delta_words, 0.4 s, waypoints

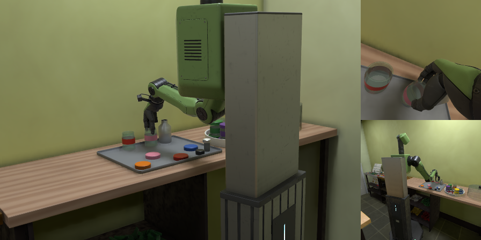R -143 419 1807, 0 100 0, -33 0 94, 48, tips 15 14 125, 23 77 125, 6 77 126, -10 40 66. Base. Camera 496, -1 21 98, 100 3 0

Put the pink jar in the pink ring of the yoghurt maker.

R right 0 tipaway 0 close 18t501514498i500494499m500494498r500500497 B500500500
